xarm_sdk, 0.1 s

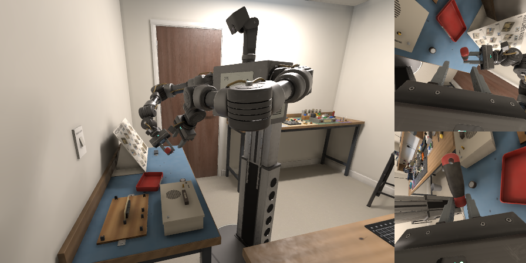R 397 -207 156, -28 74 -61, 78 -19 -59, 26. L 418 -66 260, 4 -66 -75, 6 -75 66, 52. Base. Camera 762 638 518, -52 -81 -27, -84 54 0
right.set_servo_cartesian([397.5, -206.5, 155.8, -136.2, -31.6, 49.5])
right.set_gripper_position(204)
left.set_servo_cartesian([418.3, -66.2, 260.4, 138.6, 0.3, 4.1])
left.set_gripper_position(398)
base.move(0.0, 0.0, 0.0)

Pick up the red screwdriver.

right.set_servo_cartesian([412.2, -168.2, 169.3, -155.3, -50.3, 69.4])
right.set_gripper_position(3)
left.set_servo_cartesian([418.3, -65.7, 260.5, 138.6, 0.3, 4.1])
